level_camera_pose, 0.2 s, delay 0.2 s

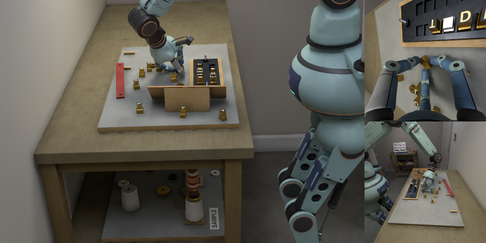R -46 685 1596, 35 79 50, -46 61 -64, 25, tips 0 -21 147, 18 10 146, -18 10 146. Base. Camera 722, -2 49 87, 100 4 0
R489671649535579550454561436025t500500500i500500500m500500500 B500500500

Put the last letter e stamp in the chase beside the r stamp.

R489671649535579550454561436019t500501500i495497500m505497500
